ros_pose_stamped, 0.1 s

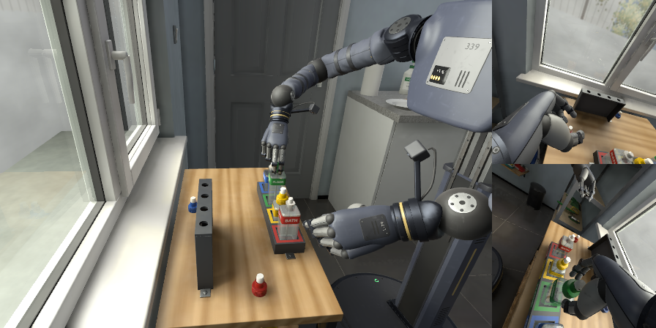R 459 -193 163, 0 -1 -100, 46 89 -1, 44, tips 15 17 124, 24 76 125, 7 76 125, -10 41 66, -22 39 60. L 522 164 228, 16 -80 -57, -98 -19 0, 16, tips 15 -25 124, 15 -69 125, 6 -43 74, -10 -40 66, -22 -39 60. Camera 776 546 556, -25 -86 -44, -97 26 3
right_pose: {position: {x: 0.4595, y: -0.1933, z: 0.1633}, orientation: {x: -0.236, y: -0.972, z: 0.004, w: 0.000}}
right_gripper: {position: 0.0441}
right_thumb: {thumb_x: 0.0154, thumb_y: 0.0169, thumb_z: 0.1243}
right_index: {index_x: 0.0236, index_y: 0.0760, index_z: 0.1252}
right_middle: {middle_x: 0.0066, middle_y: 0.0759, middle_z: 0.1251}
right_ring: {ring_x: -0.0101, ring_y: 0.0406, ring_z: 0.0659}
right_little: {little_x: -0.0216, little_y: 0.0388, little_z: 0.0595}
left_pose: {position: {x: 0.5216, y: 0.1641, z: 0.2284}, orientation: {x: 0.686, y: -0.563, z: 0.357, w: 0.293}}
left_gripper: {position: 0.0155}
left_thumb: {thumb_x: 0.0152, thumb_y: -0.0253, thumb_z: 0.1244}
left_index: {index_x: 0.0148, index_y: -0.0686, index_z: 0.1255}
left_middle: {middle_x: 0.0065, middle_y: -0.0431, middle_z: 0.0737}
left_ring: {ring_x: -0.0100, ring_y: -0.0403, ring_z: 0.0661}
left_little: {little_x: -0.0216, little_y: -0.0393, little_z: 0.0596}

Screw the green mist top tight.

right_pose: {position: {x: 0.4604, y: -0.1920, z: 0.1641}, orientation: {x: -0.042, y: -0.999, z: 0.004, w: -0.001}}
right_gripper: {position: 0.0439}
right_thumb: {thumb_x: 0.0156, thumb_y: 0.0162, thumb_z: 0.1243}
right_index: {index_x: 0.0236, index_y: 0.0758, index_z: 0.1252}
right_middle: {middle_x: 0.0066, middle_y: 0.0760, middle_z: 0.1251}
right_ring: {ring_x: -0.0101, ring_y: 0.0399, ring_z: 0.0661}
right_little: {little_x: -0.0213, little_y: 0.0388, little_z: 0.0596}
left_pose: {position: {x: 0.5216, y: 0.1645, z: 0.2281}, orientation: {x: 0.686, y: -0.563, z: 0.357, w: 0.293}}
left_gripper: {position: 0.0152}
left_thumb: {thumb_x: 0.0152, thumb_y: -0.0251, thumb_z: 0.1244}
left_index: {index_x: 0.0148, index_y: -0.0676, index_z: 0.1254}
left_middle: {middle_x: 0.0064, middle_y: -0.0435, middle_z: 0.0737}
left_ring: {ring_x: -0.0100, ring_y: -0.0404, ring_z: 0.0660}
left_little: {little_x: -0.0209, little_y: -0.0393, little_z: 0.0589}
